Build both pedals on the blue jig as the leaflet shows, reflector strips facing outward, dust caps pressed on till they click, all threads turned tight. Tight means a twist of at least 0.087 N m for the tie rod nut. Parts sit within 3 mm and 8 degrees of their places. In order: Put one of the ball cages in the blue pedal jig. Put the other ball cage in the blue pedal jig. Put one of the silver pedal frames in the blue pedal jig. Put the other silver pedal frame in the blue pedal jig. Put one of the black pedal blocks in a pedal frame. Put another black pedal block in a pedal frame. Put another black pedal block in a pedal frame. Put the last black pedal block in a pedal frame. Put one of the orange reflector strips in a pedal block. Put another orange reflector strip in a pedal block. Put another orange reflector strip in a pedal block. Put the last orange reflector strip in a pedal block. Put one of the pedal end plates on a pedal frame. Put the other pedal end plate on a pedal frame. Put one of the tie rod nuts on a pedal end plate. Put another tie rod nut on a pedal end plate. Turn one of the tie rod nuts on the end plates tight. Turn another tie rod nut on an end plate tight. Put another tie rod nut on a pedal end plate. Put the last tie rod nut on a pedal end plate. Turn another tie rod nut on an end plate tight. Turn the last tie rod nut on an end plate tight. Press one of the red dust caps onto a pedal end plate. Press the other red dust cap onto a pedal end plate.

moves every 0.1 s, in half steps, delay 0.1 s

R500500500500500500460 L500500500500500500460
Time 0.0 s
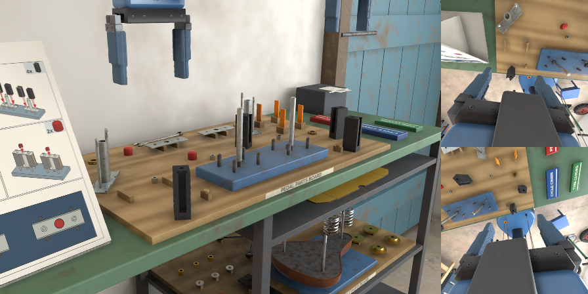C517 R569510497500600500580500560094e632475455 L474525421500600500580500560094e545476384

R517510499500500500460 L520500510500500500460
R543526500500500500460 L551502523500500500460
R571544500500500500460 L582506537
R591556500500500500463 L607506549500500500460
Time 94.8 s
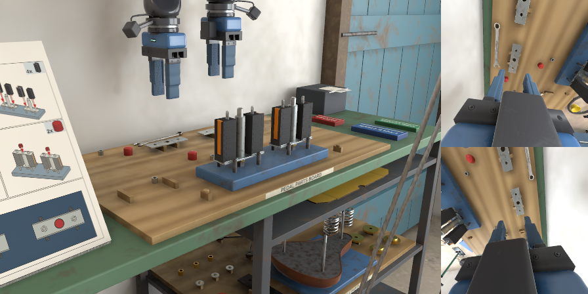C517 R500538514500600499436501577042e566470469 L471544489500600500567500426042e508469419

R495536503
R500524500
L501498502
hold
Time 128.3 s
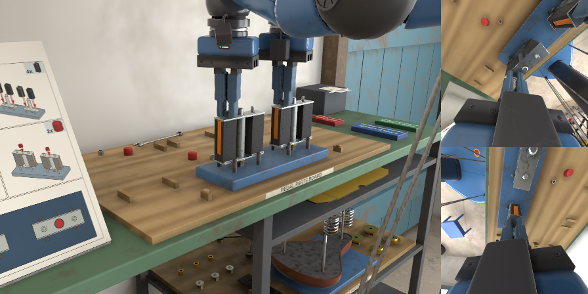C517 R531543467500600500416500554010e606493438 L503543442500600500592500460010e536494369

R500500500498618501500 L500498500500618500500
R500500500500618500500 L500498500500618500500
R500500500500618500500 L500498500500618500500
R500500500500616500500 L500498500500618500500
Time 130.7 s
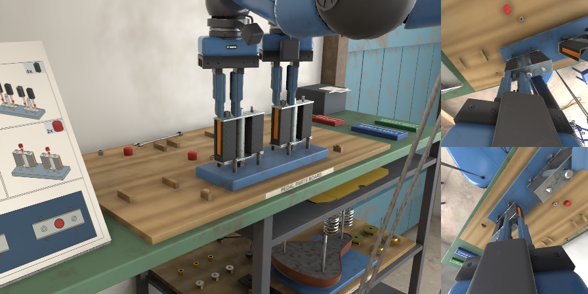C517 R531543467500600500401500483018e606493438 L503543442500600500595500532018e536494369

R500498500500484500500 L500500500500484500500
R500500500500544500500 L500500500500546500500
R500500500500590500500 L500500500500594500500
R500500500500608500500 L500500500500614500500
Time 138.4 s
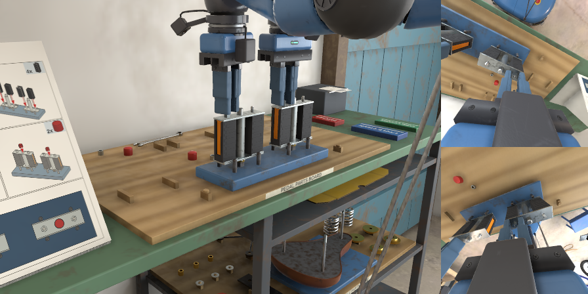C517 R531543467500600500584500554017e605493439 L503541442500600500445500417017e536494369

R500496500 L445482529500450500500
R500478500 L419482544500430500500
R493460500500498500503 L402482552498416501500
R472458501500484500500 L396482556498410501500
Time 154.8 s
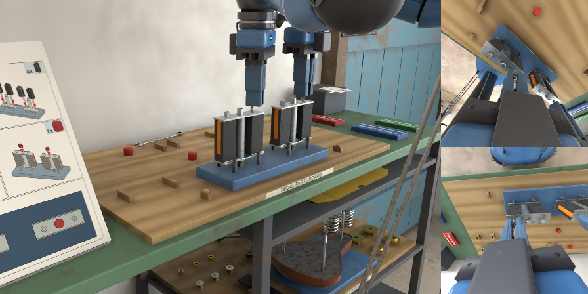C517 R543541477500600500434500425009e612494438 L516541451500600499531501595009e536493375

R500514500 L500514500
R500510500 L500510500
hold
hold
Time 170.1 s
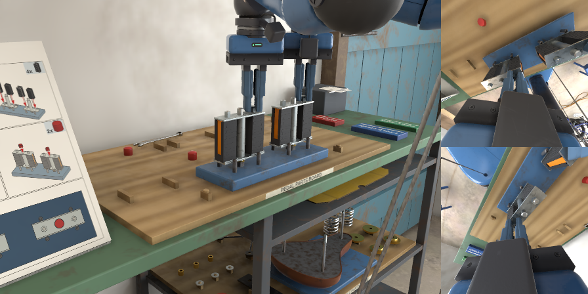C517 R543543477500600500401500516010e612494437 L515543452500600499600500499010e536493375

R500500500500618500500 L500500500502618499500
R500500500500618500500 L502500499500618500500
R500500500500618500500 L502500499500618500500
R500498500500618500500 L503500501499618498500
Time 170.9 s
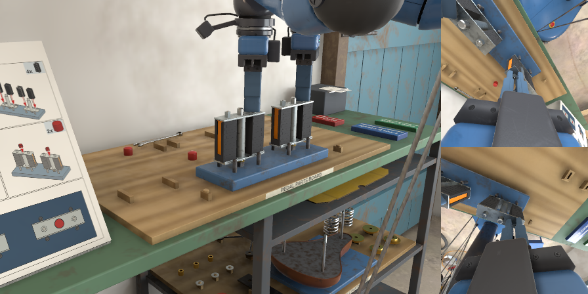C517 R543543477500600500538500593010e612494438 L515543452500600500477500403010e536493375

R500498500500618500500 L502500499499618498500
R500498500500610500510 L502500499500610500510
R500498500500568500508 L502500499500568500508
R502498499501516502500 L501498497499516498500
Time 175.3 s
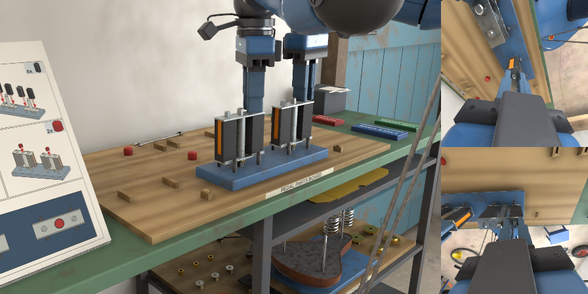C517 R543543477500600500545500589018e612494437 L515543452500600500538500407018e536493375

R499498498500382500500 L500498500498382501500
R499500498500382500500 L500498500498382501500
R500500500500382500500 L500500500500382500500
R500500500500382500500 L500500500500382500500
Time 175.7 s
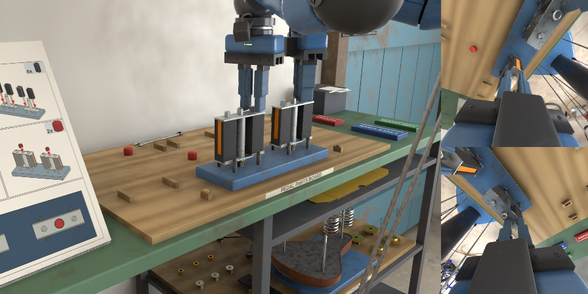C517 R543543477500600500469500595018e612494437 L515543452500600499592500462018e536493375

R500500500500384500500 L500500500500382500500
R502500499500382500500 L500500500500390500489
R502498499500382500500 L502500499500432500500
R500498500500390500488 L502500499500476500500
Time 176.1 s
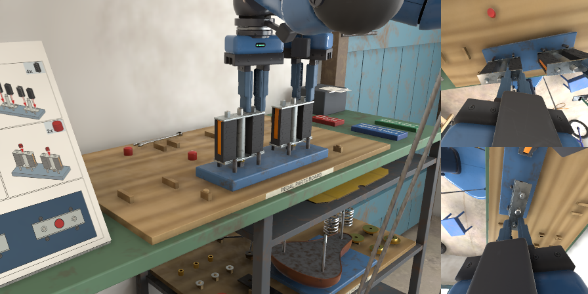C517 R543543477500600500403500525018e612494438 L515543452500600500590500544018e536493375

R500500500500432500500
R500500500500476500500
L500498500
hold
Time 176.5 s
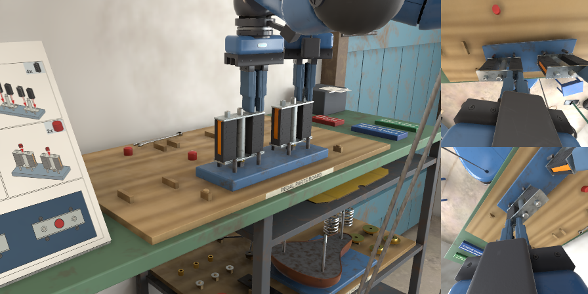C517 R543543477500600500400500494010e612494438 L515543452500600500589500546010e536493375

hold
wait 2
R500500500500540500500 L500498500500540500500
R500500500500578500500 L500498500500578500500
R500500500502590499500 L500498500500590500500
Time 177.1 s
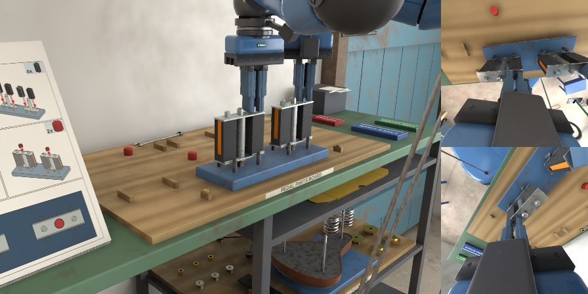C517 R543543477500600499401500515009e612494438 L515543452500600500596500527010e536493375

R502500499502590499500 L500498500500590500500
R502500499500592500500 L500498500500592500500
R500500500500592500500 L501498502500592500500
R500500500500592500500 L501498502500592500500
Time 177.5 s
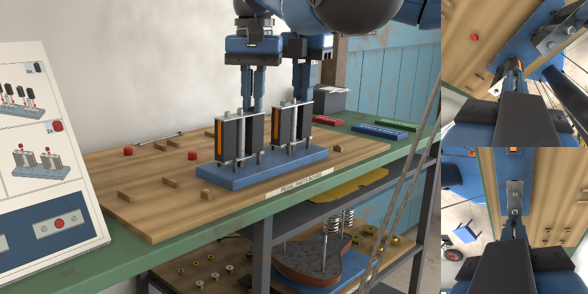C517 R543543477500600500433500575009e612494438 L515543452500600499591500459010e536493375

R500500500500584500500 L503498501502586499500
R502500499500552500500 L502498499502552499500
R502500499500518500500 L502498499500518500500
hold
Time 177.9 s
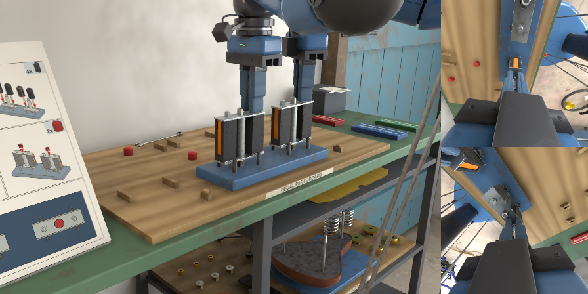C517 R543543477500600500476500597009e612494438 L515543452500600500561500421010e536493375

hold
R500498500500538500500 L503498501500538500500
R500500500500578500500 L503498501499576498500
R500500500500590500500 L503498501499590498500
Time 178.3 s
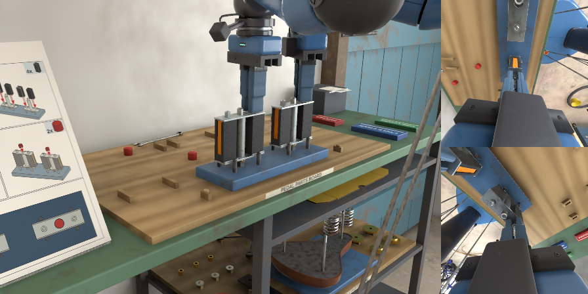C517 R543543477500600500497500600009e612494438 L515543452499600500543500410010e536493375

R502500499500590500500 L503498501502592499500
R502500499500592500500 L502498499502592499500
R502500499501592502500 L502498499499592498500
R500498500500590500500 L503498498499592498500
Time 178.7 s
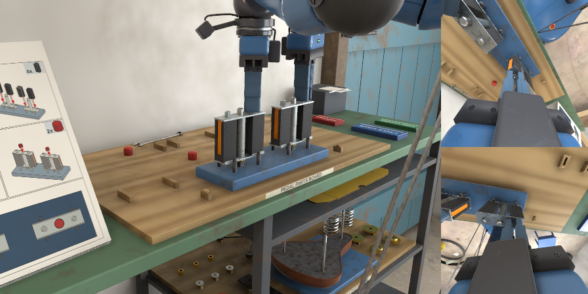C517 R543543477501600500555500584009e612494438 L515544452500600500484500401010e536493375

R500498500500584500500 L503498498500586500500
R500498500500554500500 L503498498500552500500
L503498498499518498500
hold
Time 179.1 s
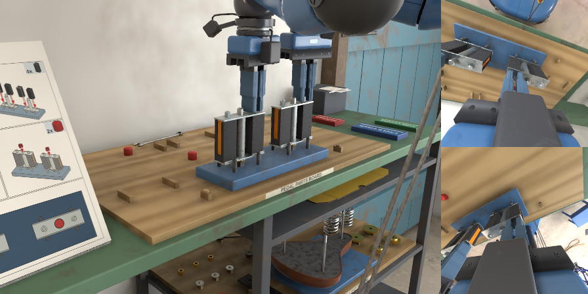C517 R543543477501600500592499540009e612494438 L515544452499600500432500426010e536493375

hold
R502498499501520502500 L503498498500518500500
R502498499501536502510 L503498498500534500508
R502498499500526500508 L503498498499526498500
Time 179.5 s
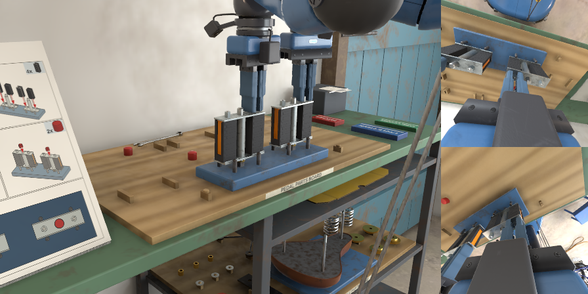C517 R543543477500600500594500534009e612494437 L515544452500600500428500431010e536493375

R500498500500502500500 L501498497499502498500
R500498500500452500500 L501498497500452500500
R502500499500406500500 L502498499500404500500
R502500499498386501500 L502500499500384500500
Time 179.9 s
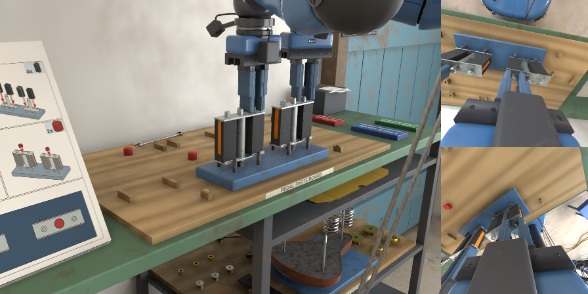C517 R543543477500600500592500538017e612494438 L515543452500600500430500428018e536493375

R500500500498382501500 L500500500500382500500
R500500500500382500500 L500500500500382500500
R500500500502382499500 L500500500500382500500
R500500500500382500500 L500500500500382500500
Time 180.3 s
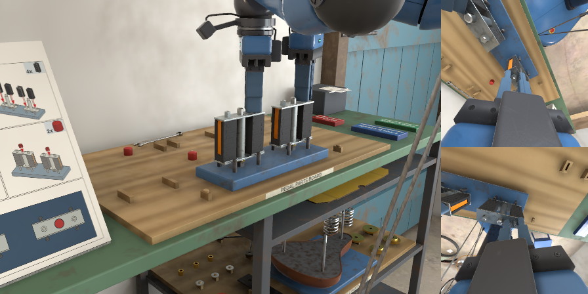C517 R543543477500600500529500596017e612494437 L515543452500600500512500401018e536493375

R500500500500382500500 L500500500500382500500
R502498499500382500500 L500498500500382500500
R501498497500382500500 L500498500500382500500
R500500500500382500500 L500500500498382501500
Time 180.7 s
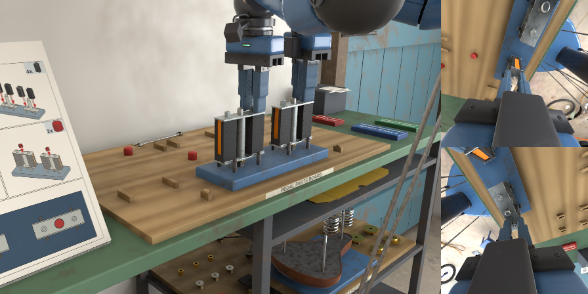C517 R543543477500600500444500583017e612494437 L515543452500600500585500447018e536493375

R500500500500382500500 L500500500498384501500
R500500500500382500500 L500500500500382500500
R500500500500390500489 L502500499500390500489
R500500500500432500500 L501500497500432500500
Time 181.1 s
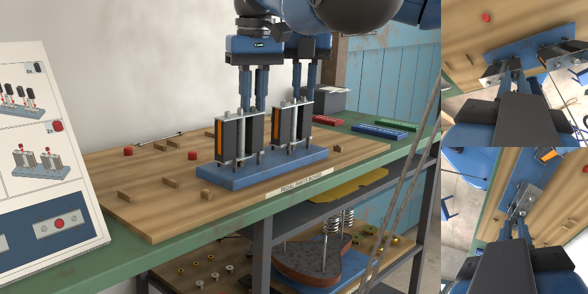C517 R543543477500600500400500507017e612494437 L515543452500600499594500534018e536493375

R500498500500476500500 L500498500500476500500
hold
hold
hold
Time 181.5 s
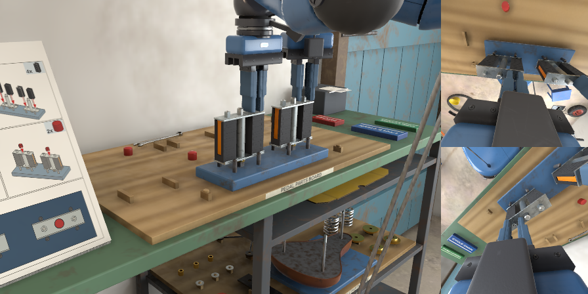C517 R543543477500600500403500477017e612494438 L515543452500600499580500561010e536493375

hold
hold
hold
R500500500500538500500 L500498500500538500500
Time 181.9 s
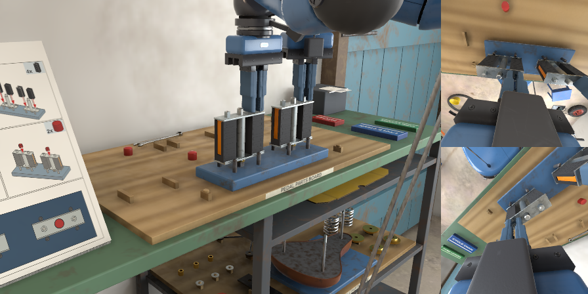C517 R543543477500600500403500477010e612494438 L515543452500600499580500560010e535493375

R500500500500578500500 L500498500502578499500
R500500500500592500500 L500498500502590499500
R500500500500592500500 L500498500500592500500
R500500500500590500500 L500498500500592500500
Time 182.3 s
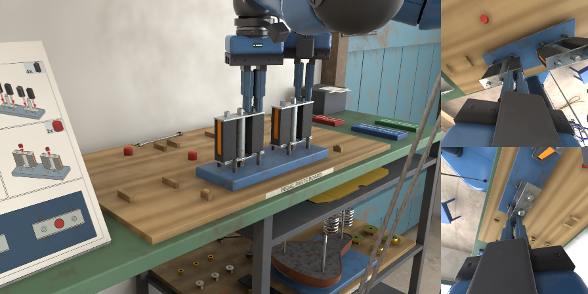C517 R543543477500600500408500539010e612494438 L515543452500600499600500501010e536493375

R500500500500592500500 L502498499500592500500
R500500500500592500500 L503498501500592500500
R500500500500586500500 L501498502500586500500
R502500499500552500500 L501498502500552500500
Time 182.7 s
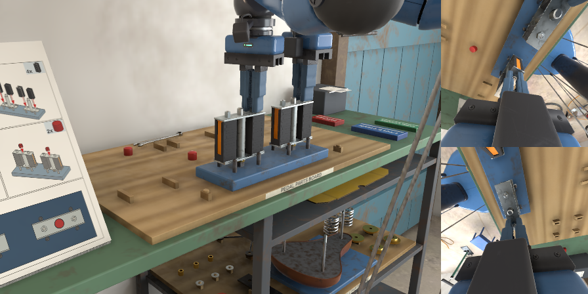C517 R543543477500600500447500585010e612494438 L515544452500600499583500444010e536493375

R502500499500518500500 L503498501500518500500
hold
R500500500
R500500500500506500500 L502498499502506499500
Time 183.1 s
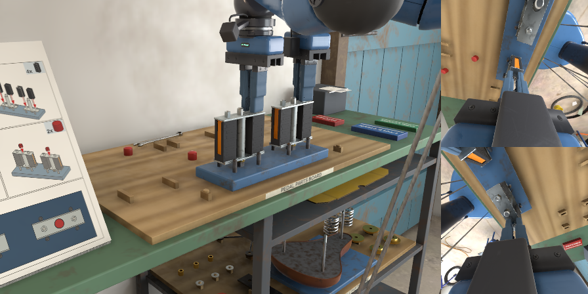C517 R543543477500600500460500592010e612494438 L515544452499600499573500432010e536493375

R500500500501538502500 L502498499501538497500
R500500500501574502500 L503498501499572498500
R500500500500590500500 L503498501500588500500
R500500500500592500500 L503498501500592500500
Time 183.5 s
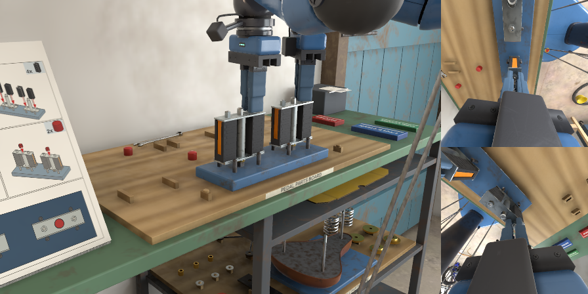C517 R543543477500600500497500600010e612494437 L515543452500600499543500410010e536493375

R502500499500592500500 L502498499499592498500
R502500499500592500500 L502498499499592498500
R500500500500592500500 L500498500500592500500
R500500500500584500500 L500500500500586500500
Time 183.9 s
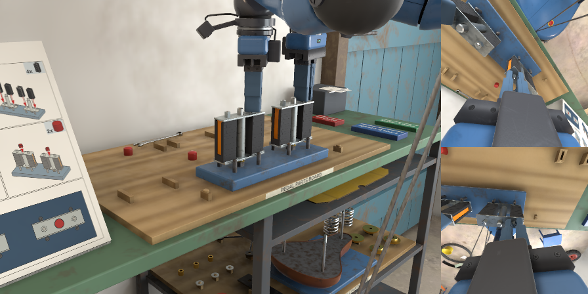C517 R543543477500600500569500573011e612494438 L515543452500600499467499406011e536493375

R500500500500552500500 L499500498500552500500
R500500500500518500500 L499500498500518500500
hold
hold
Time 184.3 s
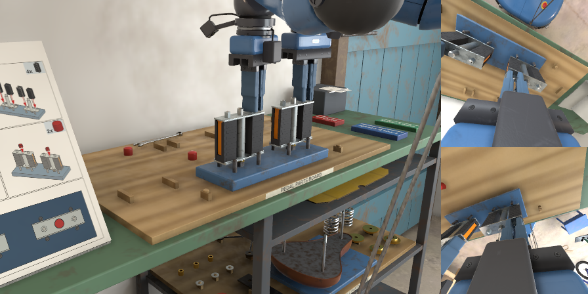C517 R543543477500600500583500555010e612494438 L515543452500600500445500416010e536493375

R500498500500520500500 L500500500500518500500
R500498500500536500510 L500500500500534500510
R500498500500526500507 L500498500500526500507
R500500500500502500500 L500498500500502500500
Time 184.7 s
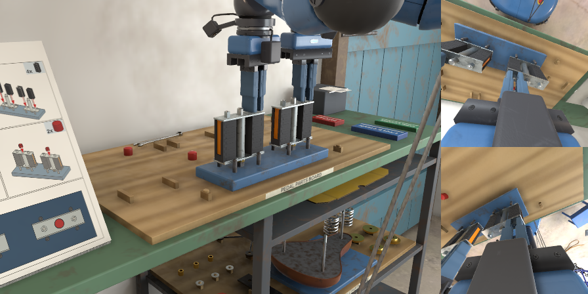C517 R543543477500600500591500541010e612494438 L515543452500600499434500425010e536493375

R500500500500454500500 L500500500500452500500
R502500499500406500500 L502500499500406500500
R501498497500386500500 L502500499500386500500
R499498498500382500500 L500500500500384500500
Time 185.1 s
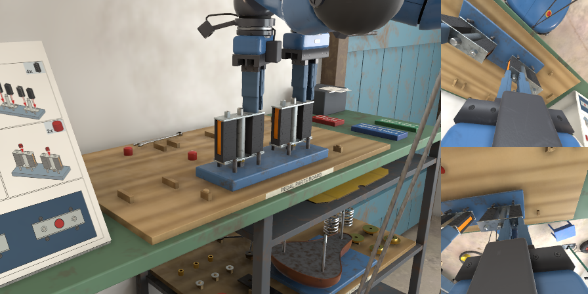C517 R543543477500600500554500584017e612494437 L515543452500600500485500401017e536493375

R500500500500382500500 L500498500500382500500
R500500500500382500500 L500498500500382500500
R500500500500382500500 L500500500498384501500
R500500500500382500500 L500500500498382501500
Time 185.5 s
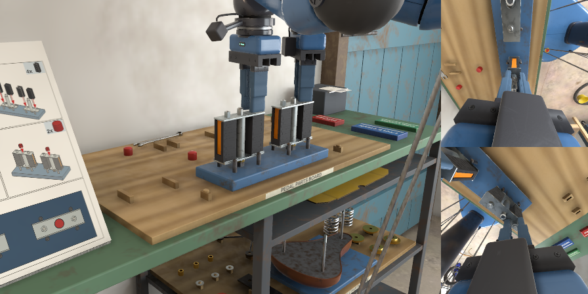C517 R543543477500600500479500598017e612494437 L515543452500600500559500419017e536493375

R500500500500382500500 L500500500501382502500
R500500500500384500500 L500500500501382502500
R500498500500384500500 L500500500500382500500
R500498500500382500500 L500498500500382500500
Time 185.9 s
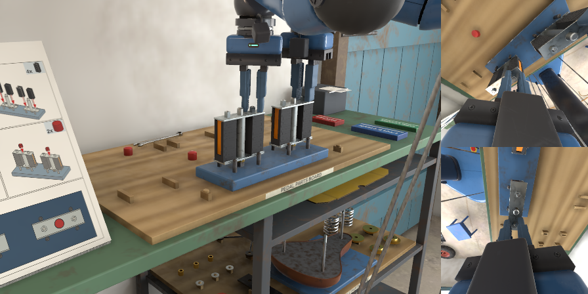C517 R543543477500600500411500545017e612494437 L515543452500600500600500496017e536493375

R500500500500382500500 L500498500500382500500
R502500499500390500489 L500500500500390500489
R502500499500430500500 L500500500500432500500
L502500499500476500500
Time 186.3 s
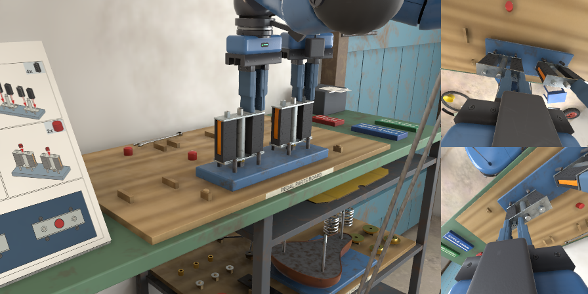C517 R543543477500600500407500465017e612494437 L515543452500600499571500570017e536493375

hold
R500498500500500500500
hold
hold
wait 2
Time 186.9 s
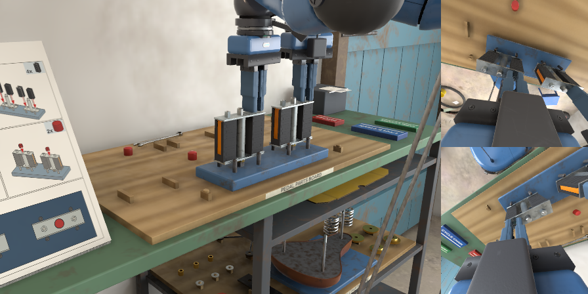C517 R543543477500600500408500460010e612494437 L515543452500600500568500574010e536493375

R500498500500540500500 L500498500500540500500
R500500500500578500500 L500500500500578500500
R500500500500590500500 L500500500500590500500
R500500500500592500500 L500498500500592500500
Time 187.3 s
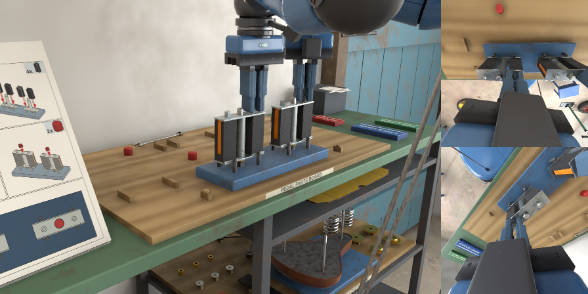C517 R543543477500600500400500497011e612494438 L515543452500600500590500544011e536493375

R500500500500592500500 L500498500500592500500
R500500500500590500500 L500500500500592500500
R502498499500592500500 L500500500500592500500
R500498500500586500500 L500500500499586498500
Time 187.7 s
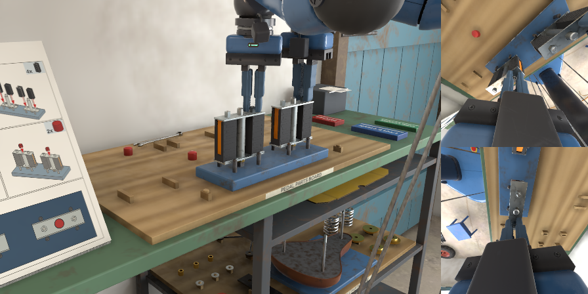C517 R543543477500600500421500561011e612494438 L515543452500600500597500475010e536493375

R500500500500554500500 L502500499499554498500
hold
hold
hold
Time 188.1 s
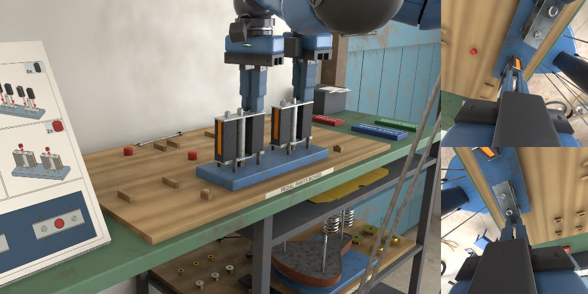C517 R543543477500600500445500584011e612494437 L515543452500600499584500446011e536493375

R500500500500538500500 L500500500500538500500
R500500500500578500500 L500500500500578500500
R500498500500592500500 L500498500500592500500
R500498500500590500500 L502498499500590500500
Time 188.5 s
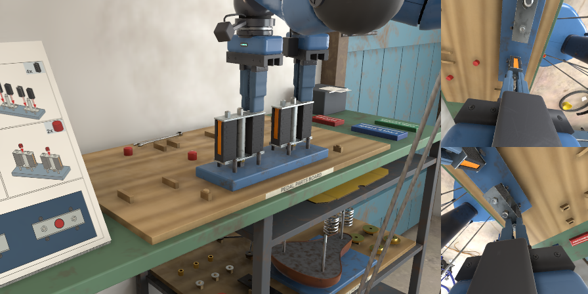C517 R543543477500600500480500598010e612494438 L515543452500600499558500419010e536493375

R500500500500590500500 L502500499500590500500
R502500499500592500500 L500500500500592500500
R502500499500594500500 L500500500499594498500
R500498500500586500500 L500500500499586498500
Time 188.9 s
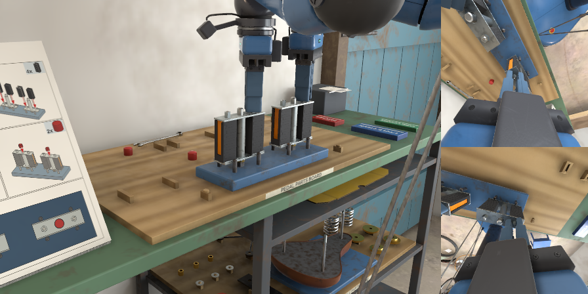C517 R543543477500600500547500588011e612494437 L515543452500600500493500400011e536493375

R500500500500552500500 L500500500500552500500
R500500500500518500500 L500500500500518500500
hold
hold
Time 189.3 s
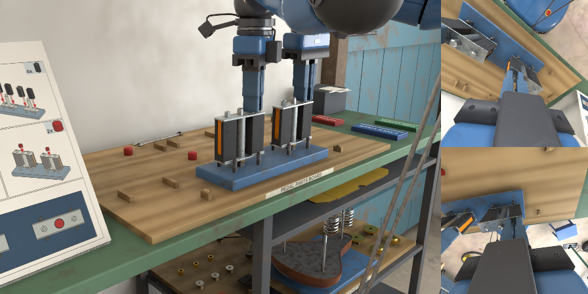C517 R543543477500600500573500568010e612494437 L515543452500600499461499408010e536493375

R500500500500500500510 L499498498500500500510
R500500500500500500507 L499498498500500500507
hold
L502500499
hold
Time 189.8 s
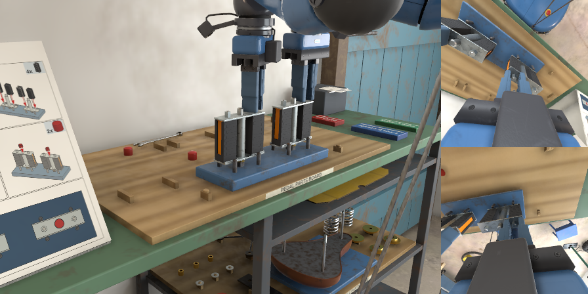C517 R543543477500600500573500568017e612494437 L515543452500600499461499408020e536493375

hold
hold
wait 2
L498478501
L492458503500500500515
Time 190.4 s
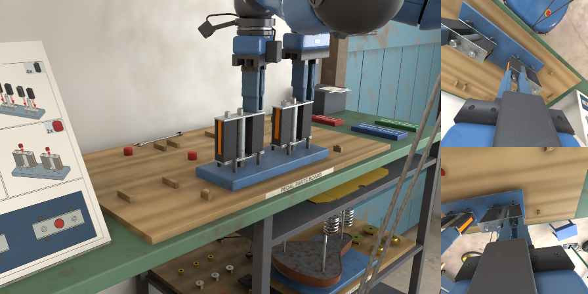C517 R543543477500600500573500568017e612494437 L515543451500600499461499408017e536493375

L470460512500496500500
R499496498 L443474523500492500500
R499478498 L413486535500486500500
R493460500500498500515 L395496544500482500500
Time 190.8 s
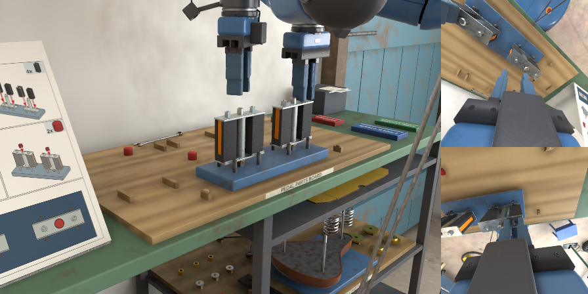C517 R543541477500600500573500568017e612494438 L503535456500600500467500406032e531491383

R465462497500496500500 L387498547500482500500
R432474492499492498500 L386498545501482502500
R402486490499488498500 L385500546501482502500
R384494487500486500500 L386500545501482502500
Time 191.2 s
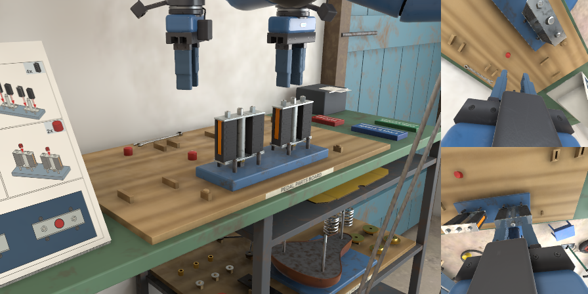C517 R533536476500600500570500572032e605493440 L482535465500600500479500402032e522486394

R376498485500484500500 L388500544501482502500
R376500485500484500500 L394502543501482502500
R379500486499486503500 L416506536501486502500
R386500486499486503500 L440512525501492502500
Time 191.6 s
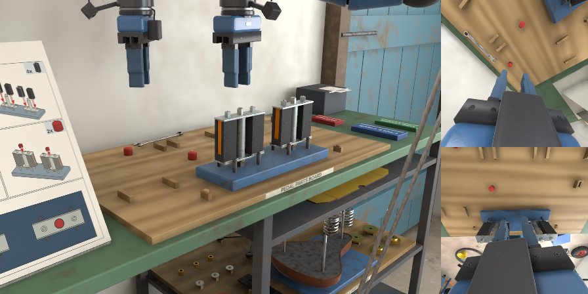C517 R505536472501600500561499579032e583486446 L458536474501600500492500400032e506473408

R406504487501488502500 L468522514
R431512490501492502500 L490526507
R463522495499496503500 L501518502
R487528499
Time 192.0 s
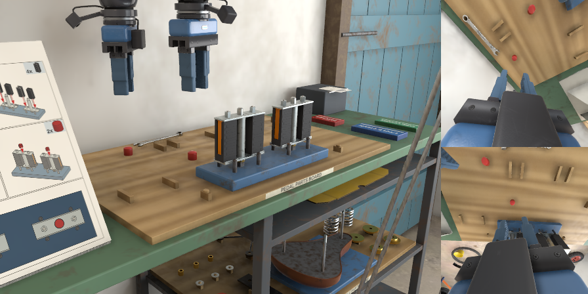C517 R487538470501600500555499584032e565474448 L451541477500600500494500400032e499464415

R500520500
hold
hold
hold
